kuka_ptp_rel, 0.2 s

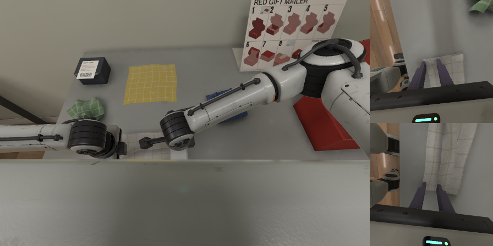R joints 78 6 -112 111 63 -76 18, 306 19 20, 13 1 -99, 99 6 13, 32. L joints 59 57 -98 136 47 -85 -2, 279 232 20, 9 11 -99, 99 6 10, 32. Torso joints 396. Base. Head 0 62. Camera 134 0 566, 47 0 -88, 0 -100 0

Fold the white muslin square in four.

R: PTP_REL {A1 -0.67, A2 -0.06, A3 0.22, A4 1.13, A5 0.81, A6 -0.37, A7 0.73}
R: GRIP(35.7)
L: PTP_REL {A1 -0.71, A2 0.63, A3 -0.17, A4 0.98, A5 0.77, A6 0.22, A7 0.10}
